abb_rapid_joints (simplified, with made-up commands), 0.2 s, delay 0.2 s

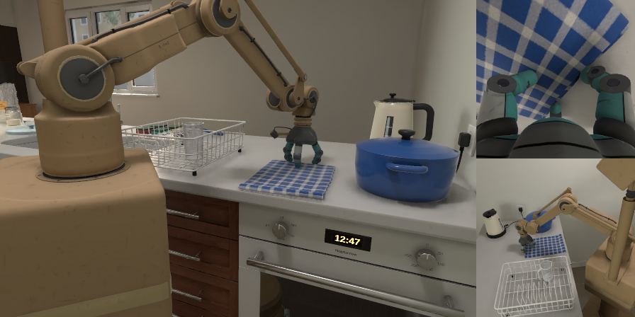R joints -19 65 129 -1 92 -28, 679 217 880, -3 -3 -100, 69 73 -4, 75, tips 0 -41 120, 43 25 119, -45 26 119. Torso joints 159. Camera 104 -680 1156, 35 90 -25, 93 -36 0
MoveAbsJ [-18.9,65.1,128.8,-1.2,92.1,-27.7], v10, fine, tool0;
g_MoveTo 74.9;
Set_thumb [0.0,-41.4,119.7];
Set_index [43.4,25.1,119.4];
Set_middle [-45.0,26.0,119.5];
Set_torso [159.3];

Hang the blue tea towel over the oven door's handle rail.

MoveAbsJ [-18.6,65.1,129.6,-1.3,92.8,-27.8], v20, fine, tool0;
g_MoveTo 53.3;
Set_thumb [0.0,-33.8,119.7];
Set_index [38.8,22.7,119.4];
Set_middle [-41.2,23.4,119.8];
